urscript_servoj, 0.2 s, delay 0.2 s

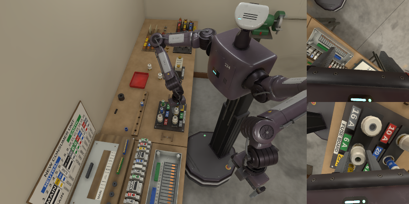R joints 79 43 -119 121 -61 -26 -97, 301 -155 82, 0 0 -100, 99 -16 0, 41. L joints -3 139 -3 97 -74 47 104, 403 482 470, 0 0 -100, 0 100 0, 110. Torso joints 924. Base. Camera 771 594 1249, -24 -59 -77, -90 43 -5
servoj([1.3808, 0.7454, -2.0799, 2.1142, -1.0700, -0.4457, -1.6925]) # right
rq_move(160) # right
servoj([-0.0558, 2.4245, -0.0592, 1.6883, -1.2961, 0.8290, 1.8079]) # left
rq_move(0) # left
set_torso([0.924])
set_base([0.000, 0.000, 0.0000])

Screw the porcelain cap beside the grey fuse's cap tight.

servoj([1.3793, 0.7415, -2.0790, 2.1120, -1.0718, -0.4452, -1.6902]) # right
rq_move(253) # right
set_base([0.000, 0.000, -0.0003])
